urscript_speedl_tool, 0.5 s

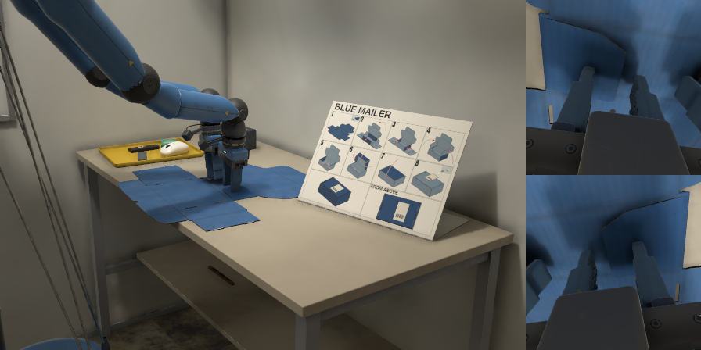R -93 549 1698, -6 99 11, 48 13 -87, 40. L -147 545 1791, 7 99 -12, 48 -13 -87, 40. Base. Camera 574, 0 29 96, 100 0 0

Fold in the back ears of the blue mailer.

speedl(in_tool([0.000, 0.001, -0.009, 0.00, -0.01, 0.00]), a=5) # right
rq_move(146) # right
speedl(in_tool([0.001, 0.001, -0.009, 0.00, 0.00, 0.00]), a=5) # left
rq_move(146) # left
set_base([-0.001, 0.000, 0.001])
